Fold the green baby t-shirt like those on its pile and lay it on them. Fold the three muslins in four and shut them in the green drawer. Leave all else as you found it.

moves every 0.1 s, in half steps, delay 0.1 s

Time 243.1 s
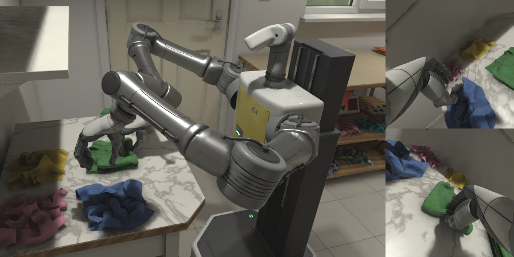C529 R457660491486599496406485470003t518547631i524563634m506568634r489566632e460585578 L450629434500600500599499514039t514477634i525422635m507422635r488421632e536591376

Rt500511496i499492497m500496499
R502504501t500511495i499491497m500496499r500498500
Rt500511495
Rt500511495m500496499
Rt500511495
R503502502t500512495r500499499
Rt500512495
Rt500512495r500499500
Rt500512495i499490497m500496499r500499500
Rt500512495
Rt500512495
R502502501500500500500t500513495r500498500
R502498501t500513495
R503494502499500502500t501513495
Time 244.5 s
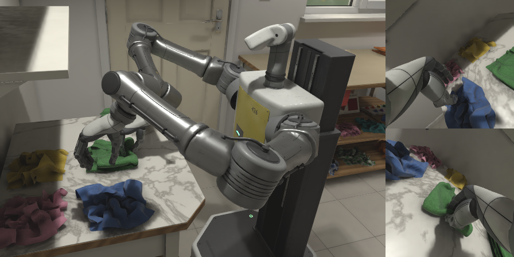C529 R457660491486599496406485470001t518547631i524563635m507565634r489562631e460585578 L450629434500600500599499514039t514477634i525422635m507422635r488421632e536591376

R503486502498500503500t501513495i499489496m500496499
R503478502498500506500t501513494
R504470501498500506500t501513494m500496499
R504468501497500508500t501513494r500499500
R502468501497500508500t501513494
